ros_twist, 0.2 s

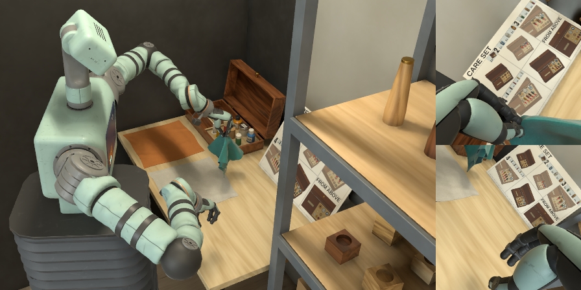R 344 -68 142, 0 1 -100, 84 55 0, 26, tips 13 20 104, 18 59 105, 3 59 105. L 433 287 220, 15 4 -99, -98 -14 -16, 0, tips 13 -30 105, 18 -40 105, 4 -40 104. Base. Camera 313 -1149 1218, 5 81 -59, 100 -6 0

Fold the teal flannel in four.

right_twist: {linear: {x: 0.000, y: 0.000, z: 0.000}, angular: {x: 0.00, y: 0.00, z: 0.00}}
right_gripper: {position: 0.026}
right_thumb: {thumb_x: 0.000, thumb_y: 0.000, thumb_z: 0.000}
right_index: {index_x: 0.000, index_y: 0.000, index_z: 0.000}
right_middle: {middle_x: 0.000, middle_y: 0.000, middle_z: 0.000}
left_twist: {linear: {x: -0.041, y: 0.140, z: 0.012}, angular: {x: 0.02, y: -0.11, z: 0.65}}
left_gripper: {position: 0.000}
left_thumb: {thumb_x: 0.000, thumb_y: 0.000, thumb_z: 0.000}
left_index: {index_x: 0.000, index_y: 0.000, index_z: 0.000}
left_middle: {middle_x: 0.000, middle_y: 0.000, middle_z: 0.000}
cmd_vel: {linear: {x: 0.000, y: 0.000}, angular: {z: 0.00}}
